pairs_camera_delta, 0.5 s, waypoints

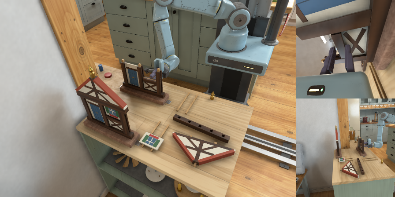R 23 -90 1026, -52 61 -60, 9 74 67, 25. Base. Camera 716, -9 -74 -67

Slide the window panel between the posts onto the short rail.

position x=+12 y=-17 z=+14 grip=+40
